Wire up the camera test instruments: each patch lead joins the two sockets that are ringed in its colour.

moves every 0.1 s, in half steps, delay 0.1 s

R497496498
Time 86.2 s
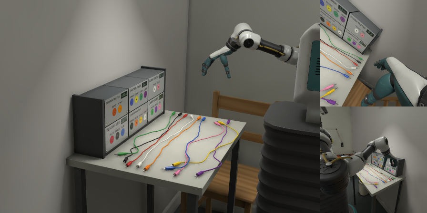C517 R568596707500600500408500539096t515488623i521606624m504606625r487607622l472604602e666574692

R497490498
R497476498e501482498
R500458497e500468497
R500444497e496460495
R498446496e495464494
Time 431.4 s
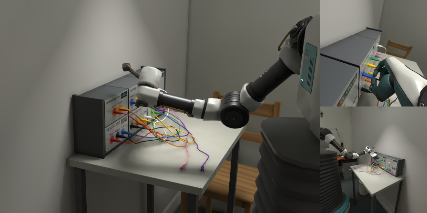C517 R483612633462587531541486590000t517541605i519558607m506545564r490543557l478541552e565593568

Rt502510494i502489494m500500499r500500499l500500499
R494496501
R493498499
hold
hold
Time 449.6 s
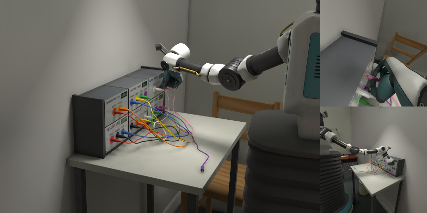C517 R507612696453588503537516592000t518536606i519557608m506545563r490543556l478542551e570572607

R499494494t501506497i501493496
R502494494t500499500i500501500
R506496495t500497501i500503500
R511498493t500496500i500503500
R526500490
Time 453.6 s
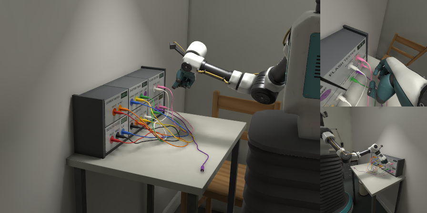C517 R520608672453588498523514596008t517530607i518563608m507543574r491540566l479539559e605586609

R527522384500480503500
R525524386502476501500
R524524384502472501500
R524524384500468503500
R523526386500464503500
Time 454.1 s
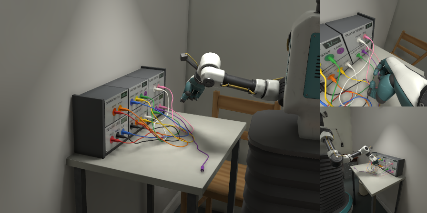C517 R527614643452587490502513599008t517530607i518563608m507543574r491540566l479539559e627587606

R522526390500462503500
R521526395502460504500
R520524399502460504500
R518526402503458502500
R515524408503458502500
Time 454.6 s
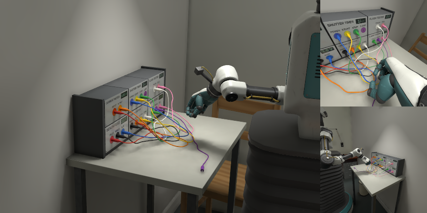C517 R533620617456587476469510594008t517530607i518563608m507543574r491540566l479539559e642588599

R515524413502458504500
R515522418502458504500
R513522421502458504500
R513520424503458502500
R512520426503458502500
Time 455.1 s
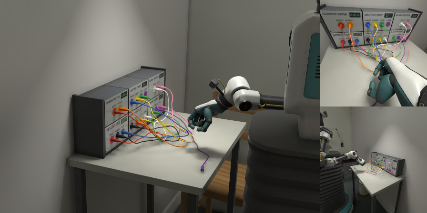C517 R537626597464586464437507578008t517530607i518563608m507543574r491540566l479539559e650591588

R511520427503458502500
R510520432502458504500
R510520435502458504500
R511520437502458504500
R509520439503458502500
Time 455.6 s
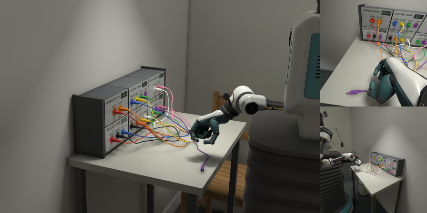C517 R541632580476586455414503551008t517530607i518563608m507543574r491540566l479539559e654594578

R508520441505456504500
R507522442505458504500
R506526454503462502500
R503528464502468501500
R500526480502478501500
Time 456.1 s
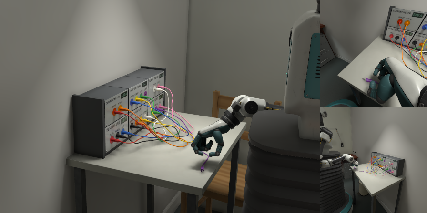C517 R544639567490587452402499517008t517530607i518563608m507543574r491540566l479539559e652598572

R499518492502486501500
R500510497
hold
hold
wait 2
R496498499
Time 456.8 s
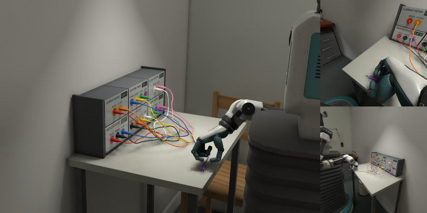C517 R544641567492587452401498513008t517530607i518563608m507543574r491540566l479539559e651599572

R494500501
hold
R496500499
hold
hold
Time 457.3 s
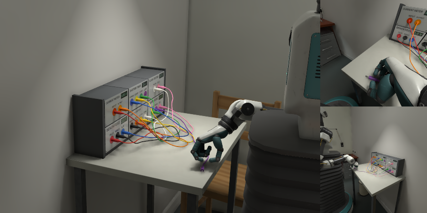C517 R544641567492587452401498513008t517530607i518563608m507543574r491540566l479539559e650599571

hold
R493504499
R488512499
R484520501500502500500
R484524501
R487524500
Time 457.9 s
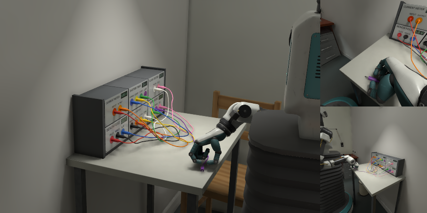C517 R542645567492587452401498514008t517530607i518563608m507543574r491540566l479539559e647602568

R491522498
R497516498
R498512499
hold
hold
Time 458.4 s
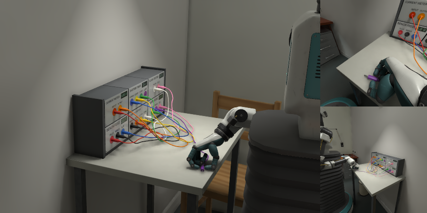C517 R541649567491587452401498514007t518531606i518563608m507543574r491540566l479539559e646603566

hold
Rt499505500i500495500
hold
Ri500495500
Ri500495500
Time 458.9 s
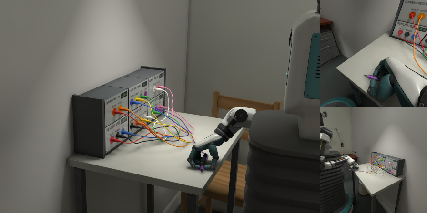C517 R541649567491587452401498514001t518535606i518559608m507543574r491540566l479539559e646603566

Rt499498500i500499499
Rt500501499i501498498m500500498r500501498l500500499
Rt500503498i501496497m500500497r500500497l500500497
Rm500500497
Rt500504499i501495499m500500497r500500497l500500498
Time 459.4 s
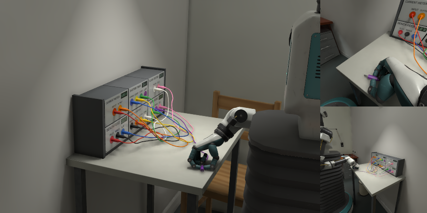C517 R541649567491587452401498514000t518535605i519557606m507543571r491540564l479540557e646603566

Rt500505499m500500497r500500497l500500498
Rm500500497l501501498
Ri500494498m500500497r499500497l501501498
Rm500500497l500501498
Rt500507497i501493497m500500497r500501497l500500498
